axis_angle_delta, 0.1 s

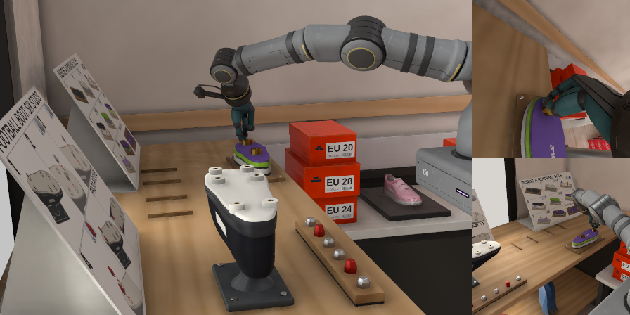R 505 -350 59, 1 -1 -100, -59 -81 0, 0, tips 20 42 99, 16 47 104, 6 38 53. Base. Camera 783 1210 396, -16 -96 -23, -98 17 -3

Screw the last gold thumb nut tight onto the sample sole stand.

position: -0.1 0.2 0.1; rotation: 0.80 0.45 -0.40 0.1; thumb: -0.4 1.1 -0.5; index: 0.2 -2.2 -1.1; middle: 0.0 0.0 0.0
base: 0.0 0.0 0.0
